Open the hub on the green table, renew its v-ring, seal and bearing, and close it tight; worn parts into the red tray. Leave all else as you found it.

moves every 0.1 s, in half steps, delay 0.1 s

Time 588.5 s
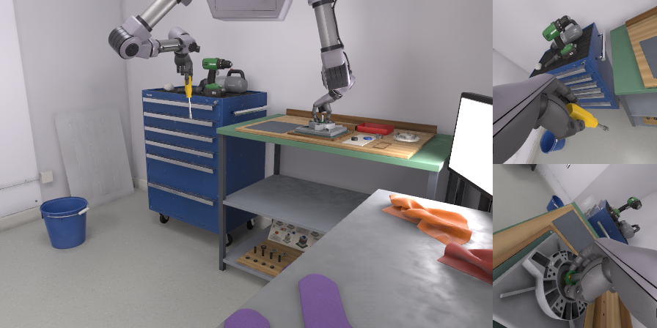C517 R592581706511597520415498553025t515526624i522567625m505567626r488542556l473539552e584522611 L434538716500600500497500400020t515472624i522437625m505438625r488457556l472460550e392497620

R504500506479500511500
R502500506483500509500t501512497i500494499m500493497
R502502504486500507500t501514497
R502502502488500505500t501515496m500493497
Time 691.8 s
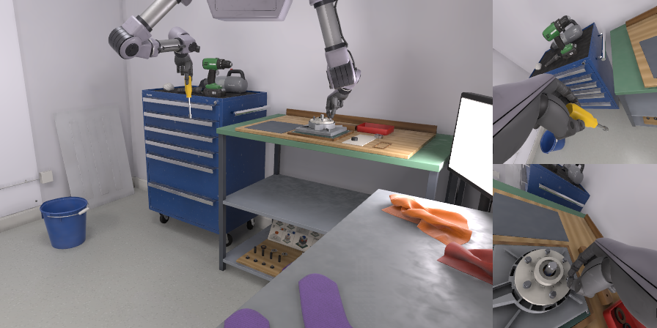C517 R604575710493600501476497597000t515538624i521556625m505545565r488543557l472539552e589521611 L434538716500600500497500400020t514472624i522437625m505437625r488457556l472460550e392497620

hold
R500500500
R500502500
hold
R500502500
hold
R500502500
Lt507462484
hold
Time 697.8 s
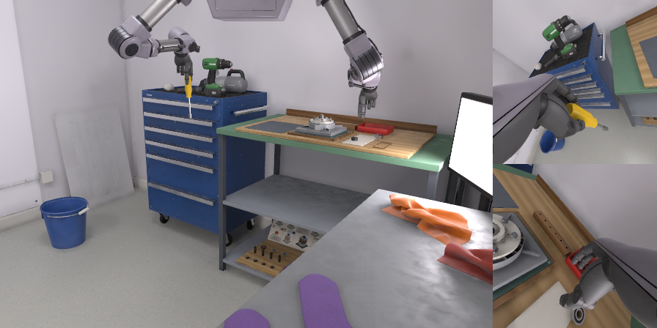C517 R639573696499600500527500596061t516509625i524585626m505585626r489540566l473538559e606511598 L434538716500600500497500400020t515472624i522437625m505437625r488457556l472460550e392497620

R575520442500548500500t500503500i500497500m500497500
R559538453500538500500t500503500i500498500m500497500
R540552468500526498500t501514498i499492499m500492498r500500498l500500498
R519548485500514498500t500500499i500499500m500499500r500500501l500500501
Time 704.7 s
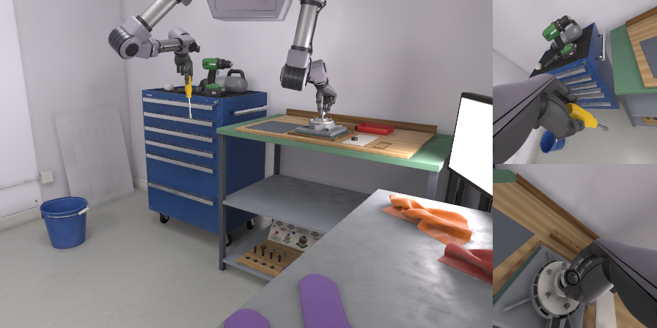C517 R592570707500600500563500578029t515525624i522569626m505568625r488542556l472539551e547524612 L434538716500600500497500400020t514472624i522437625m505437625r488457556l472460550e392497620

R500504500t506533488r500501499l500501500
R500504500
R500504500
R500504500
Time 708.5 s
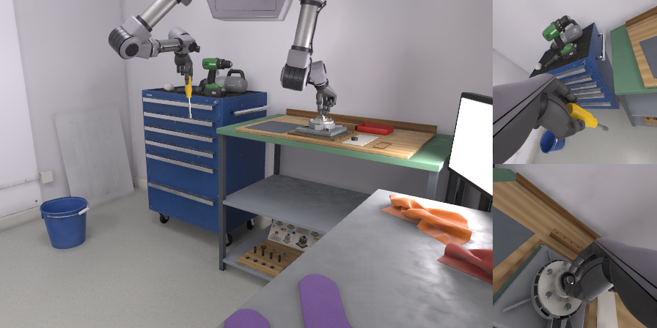C517 R593571707500600500563500578020t515529624i522564625m505565625r489540566l473537559e547524612 L434538716500600500497500400020t515472624i522437625m505437625r488457556l472460550e392497620

Rt500504499i500497499m500497499r500499500l500500501
Rt499493502i500504501m500502501r500500501
Rm500502501
hold
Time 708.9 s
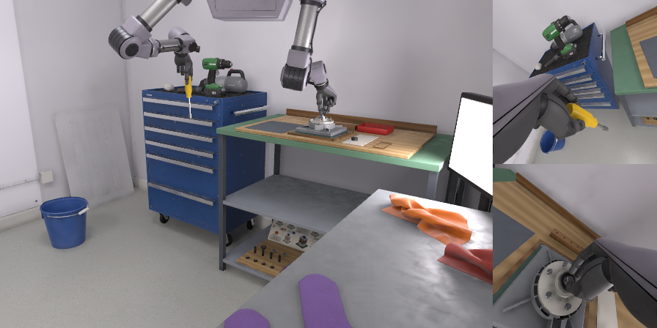C517 R593571707500600500563500578016t515532624i522563625m505563624r489540566l473538560e547524612 L434538716500600500497500400020t515472624i522437625m505437625r488457556l472460550e392497620

hold
R500504500
R500508500
R500510500
R500510500
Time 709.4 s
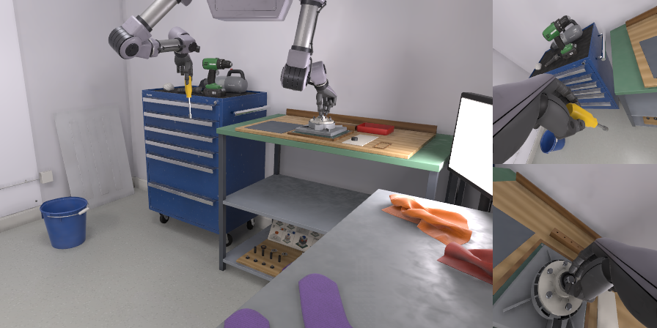C517 R593571707500600500563500578020t515529624i522564625m505564625r489540566l473538560e547524612 L434538716500600500497500400020t515472624i522437625m505437625r488457556l472460550e392497620

R500508500
R500510498
R498512496
R496514494
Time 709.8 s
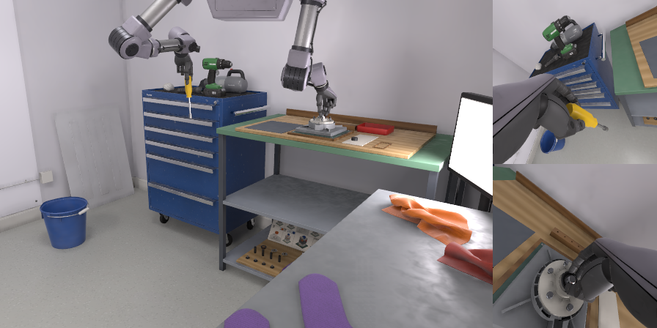C517 R593573707500600501563499578020t515528624i522564625m505563624r489540566l473538560e548524612 L434538716500600500497500400020t515472624i522437625m505437625r488457556l472460550e392497620

Rt501501500m500503502
Rt501502500
R498508496
R498502498m500503503
Rm500503503
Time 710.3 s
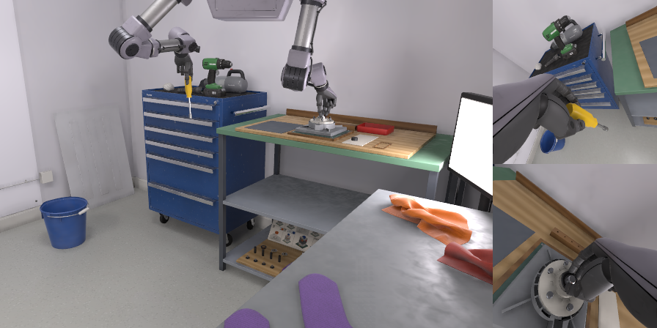C517 R593573707500600501563500578020t515529624i522565625m505563624r489540566l473538560e548524612 L434538716500600500497500400020t515472624i522437625m505437625r488457556l472460550e392497620

Lt505463483
Rm500504502
hold
R502500496t501501500i500501500m500506502
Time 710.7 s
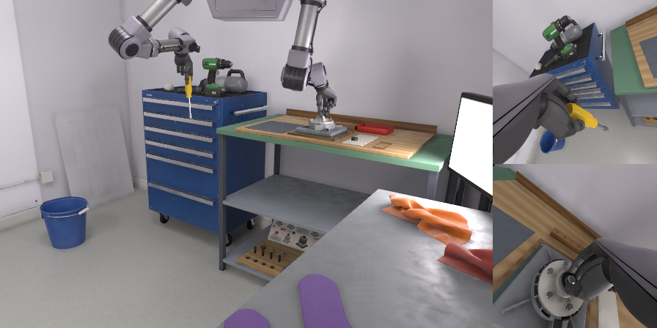C517 R593572707500600501563500578020t515529625i522565625m505563625r489540566l473538560e547524612 L434538716500600500497500400020t515472624i522437625m505437625r488457556l472460550e392497620

R513482481498498500500t501497500i500504500m500510502
R528464464500494500500t500492500i501508500m500514501
R545472443500490500500t499490500i501509500m500509499
R558492427500488500500t499492500m500503498
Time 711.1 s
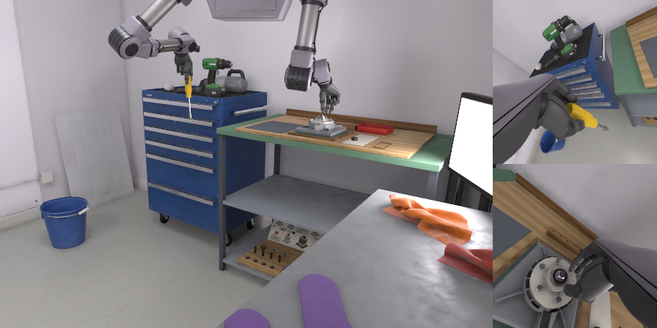C517 R597567702500600501560499580033t516524625i523571625m505575627r489540566l473538560e550524608 L434538716500600500497500400020t514472624i522437625m505437625r488457556l472460550e392497620

R563502419500486500500m500499499
R565504418500486500500
R565504422500486500500m500499500
R565506420500486500500
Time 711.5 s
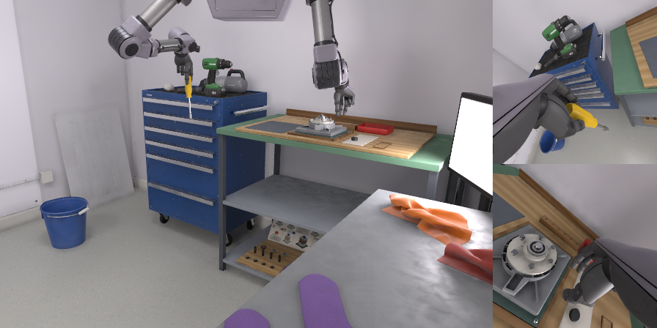C517 R610568685500600500552500585042t515519625i523575625m505576626r489540566l473538560e571520588 L434538716500600500497500400020t514472624i522437625m505437625r488457556l472460550e392497620

R561516423500486500500
R550532435500488502500
R530560460
R513576483500498500500
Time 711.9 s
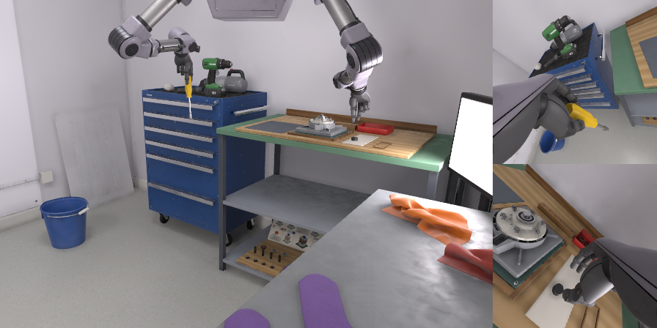C517 R622573670500600500543500590042t515518625i523575625m505575626r489540566l473538560e596504571 L434538716500600500497500400020t514472624i522437625m505437625r488457556l472460550e392497620

R498564498
R500534500
R502514500
hold
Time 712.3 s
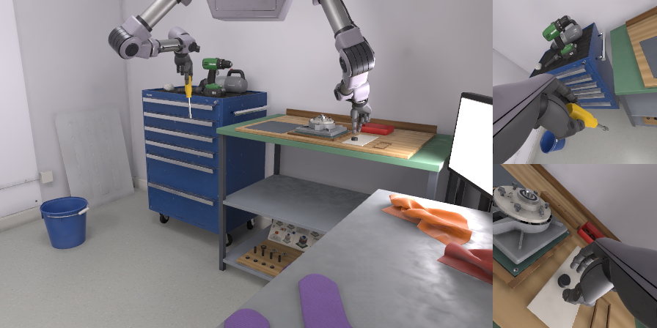C517 R623584669500600500543500590042t515518625i523575625m505575626r489540566l473538560e592507573 L434538716500600500497500400020t514472624i522437625m505437625r488457556l472460550e392497620

hold
hold
hold
R500518506
R499536512
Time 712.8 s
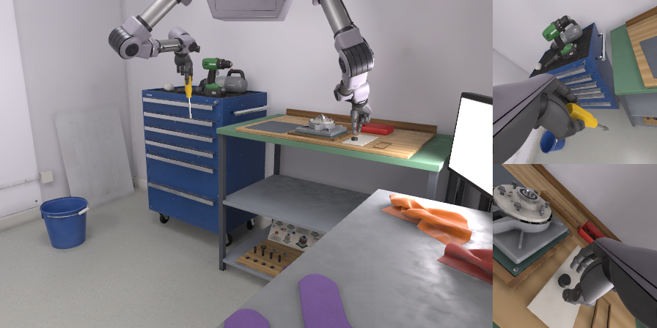C517 R623585669500600500543500590042t515518625i523575625m505575626r489540566l473538560e591508573 L434538716500600500497500400020t514472624i522437625m505437625r488457556l472460550e392497620

R497538510
R500532502
R502518498
R500506500
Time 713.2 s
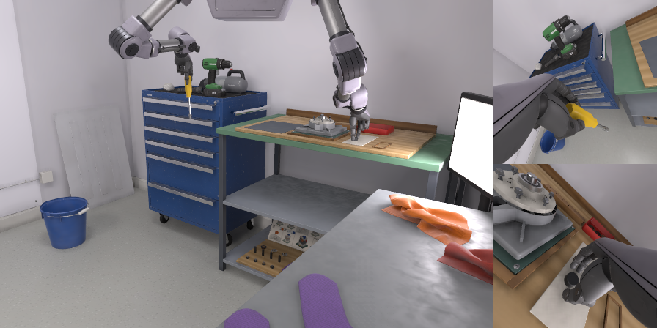C517 R623592670500600500543500590042t515518625i523575625m505575626r489540566l473538560e587512578 L434538716500600500497500400020t514472624i522437625m505437625r488457556l472460550e392497620

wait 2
Rt500504500i500496500m500496500
Rt500506500i500495500m500495500
Ri499495500m500495500
Rt501506500i499495500m500495500
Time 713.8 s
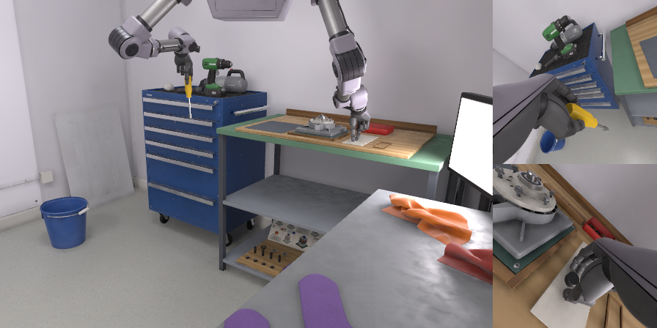C517 R622592670500600500543500590036t514520625i523572625m505572625r489540566l473538560e587512578 L434538716500600500497500400020t514472624i522437625m505437625r488457556l472460550e392497620

Rt501505500i499495500m500495500
Rt500506500i499494500m500495500
Rt500506500i499494500m500495500
Rt500506500i499494500m500494500
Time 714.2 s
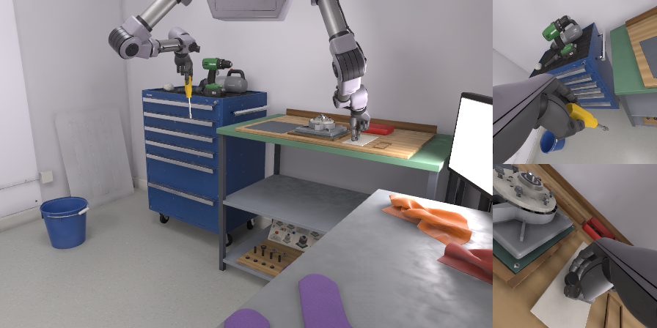C517 R622592670500600500543500590025t515526625i522565626m505566626r489540566l473538560e587512578 L434538716500600500497500400020t514472624i522437625m505437625r488457556l472460550e392497620

Rt500504499i500498499m500499499
Rt501513497i500495498m500496498r500500499l500500499
Rt502521493i499491497m500493496r500500497l500500497
Rt503526491i499488496m500489495
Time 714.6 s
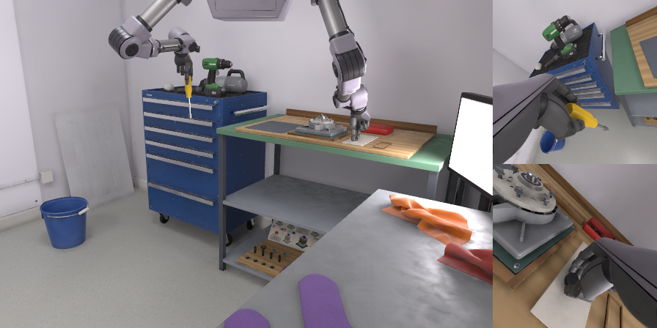C517 R622592670500600500543500590022t515526625i522563625m505564625r489540566l473538559e587512578 L434538716500600500497500400020t514472624i522437625m505437625r488457556l472460550e392497620

Rt503524492r500500497l500500497
Rr500500497l500500498
Rl500500498
Rt502522492r500500497l500500498 Lt507463484m500516492
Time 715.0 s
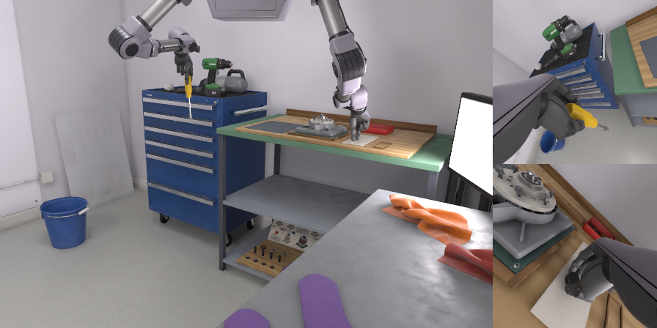C517 R623592670500600500543500590019t515529624i522563625m505563625r489540562l473538556e587512578 L434538716500600500497500400020t514472624i522437625m505437625r488457556l472460550e392497620

hold
R500496500r500501497l500501498
R500488500
R500460500
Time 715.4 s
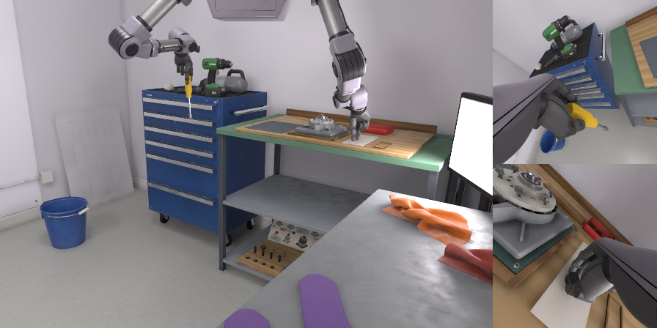C517 R622592670500600500543500590019t515529624i522563625m505563625r488541558l473538553e587512578 L434538716500600500497500400020t516472624i522436625m505438625r488457556l472460550e392497620

R502424500r500501498l500501498
R502398500
R500392500
R485406519
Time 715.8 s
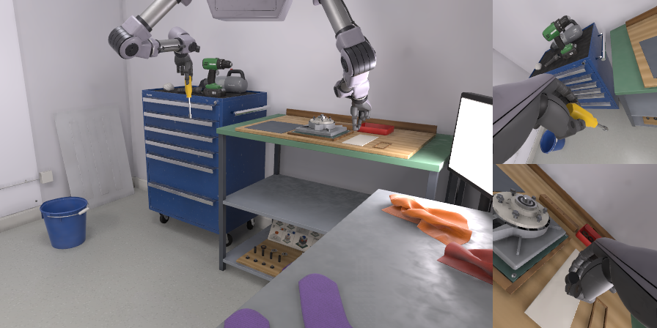C517 R623578670500600500544500590019t515529624i522563625m505563625r488542556l472539551e594506572 L434538716500600500497500400020t516472624i522436625m505438625r488457556l472460550e392497620

R461440548
R440474573 Lt504463484
R429494584
R429502588
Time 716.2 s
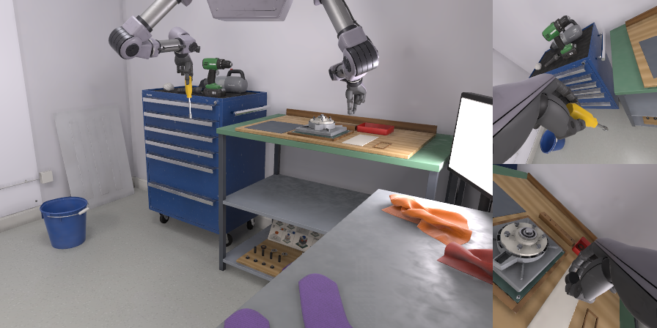C517 R616564679500600500544500590019t515529624i522563625m505563625r488542556l472539551e591509576 L434538716500600500497500400020t516472624i522436625m505438625r488457556l472460550e392497620

R429504588
R429504588
R427506588
R442508571
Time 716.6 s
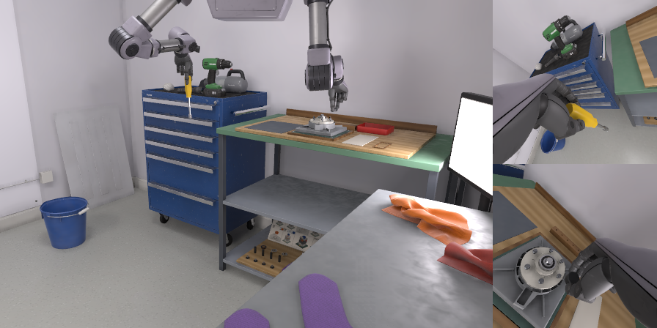C517 R601564697500600500543500590019t515529624i522563625m505563625r488542556l472539551e563524599 L434538716500600500497500400020t515472624i522436625m505437625r488457556l472460550e392497620

R470512536
R494510508
R500506500
R500502500
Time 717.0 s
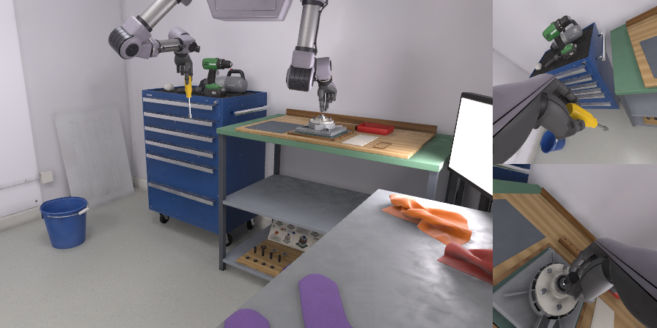C517 R593566707500600500543500590019t515529624i522563625m505563625r488542556l472539551e552525610 L434538716500600500497500400020t515472624i522436625m505437625r488457556l472460550e392497620

hold
hold
hold
hold
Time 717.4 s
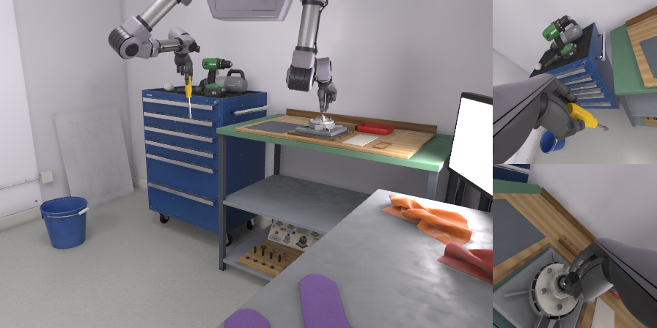C517 R593567707500600500543500590019t515529624i522563625m505563625r488542556l472539551e552525610 L434538716500600500497500400020t515472624i522436625m505437625r488457556l472460550e392497620

R498510498
R498518496
R498516496
R500508498
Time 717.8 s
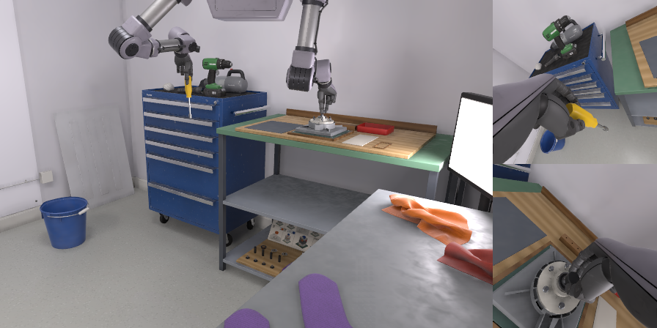C517 R592569706500600500543500590019t515529624i522563625m505563625r488542556l472539551e552524610 L434538716500600500497500400020t515472624i522436625m505437625r488457556l472460550e392497620

R500504500
R500506500
R500506500
R498506500
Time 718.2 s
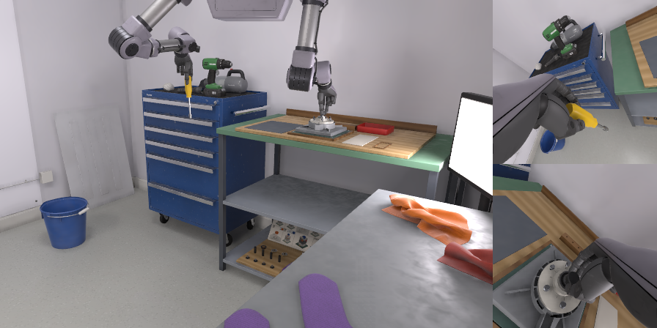C517 R593570706500600500543500590019t515529624i522563625m505563625r488542556l472539551e552524609 L434538716500600500497500400020t515472624i522436625m505437625r488457556l472460550e392497620

R498508500
R498510500
hold
hold
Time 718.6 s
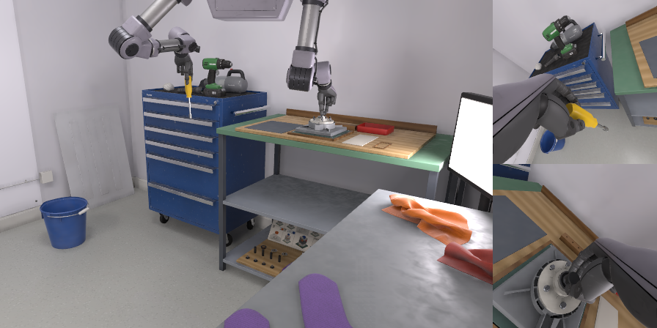C517 R593570706500600500543499590019t514528624i522562625m505562624r488542556l472539551e552524609 L434538716500600500497500400020t515472624i522436625m505437625r488457556l472460550e392497620

Rt503523493m500491497r500501500l500501500
hold
hold
R498502500
R498498500
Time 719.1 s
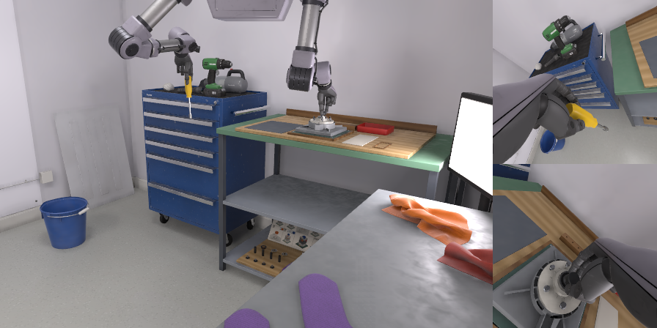C517 R593570706500600501543499590019t514528624i522562625m505562624r488543556l472540551e552524609 L434538716500600500497500400020t515472624i522436625m505437625r488457556l472460550e392497620

hold
R500502502
R500502502
R498502502
